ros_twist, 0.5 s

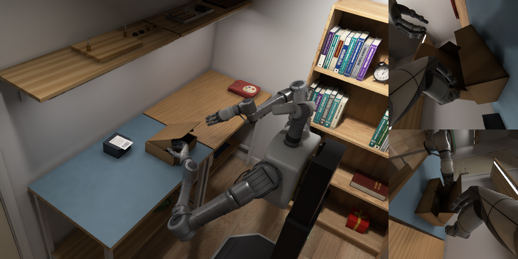R 562 -212 971, 71 -2 -70, 20 96 18, 42, tips 14 22 134, 25 80 135, 6 80 135, -11 81 131. L 661 51 892, 98 4 -18, -9 96 -25, 2, tips 16 -35 134, 24 -53 134, 6 -53 136, -11 -57 131. Base. Camera -189 1282 2161, 40 -69 -60, -82 -56 10

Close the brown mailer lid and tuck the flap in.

right_twist: {linear: {x: 0.030, y: 0.013, z: 0.109}, angular: {x: 0.32, y: 0.51, z: -0.40}}
right_gripper: {position: 0.047}
right_thumb: {thumb_x: -0.001, thumb_y: -0.004, thumb_z: 0.000}
right_index: {index_x: 0.000, index_y: 0.002, index_z: 0.000}
right_middle: {middle_x: 0.000, middle_y: 0.002, middle_z: 0.000}
right_ring: {ring_x: 0.000, ring_y: 0.005, ring_z: 0.000}
left_twist: {linear: {x: 0.000, y: 0.000, z: 0.000}, angular: {x: 0.00, y: 0.00, z: 0.00}}
left_gripper: {position: 0.000}
left_thumb: {thumb_x: 0.000, thumb_y: 0.000, thumb_z: 0.000}
left_index: {index_x: 0.000, index_y: 0.000, index_z: 0.000}
left_middle: {middle_x: 0.000, middle_y: 0.000, middle_z: 0.000}
left_ring: {ring_x: 0.000, ring_y: 0.000, ring_z: 0.000}
cmd_vel: {linear: {x: 0.000, y: 0.000}, angular: {z: 0.000}}
